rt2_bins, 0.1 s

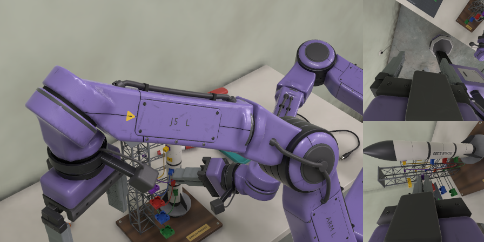R 509 63 218, 92 18 -34, -28 -29 -92, 7. L 368 470 562, 0 0 -100, 0 -100 0, 94. Camera 11 765 1132, 44 -62 -65, -82 -57 -1

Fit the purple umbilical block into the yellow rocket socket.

0 133 127 127 136 118 120 255 128 128 128 128 128 128 0
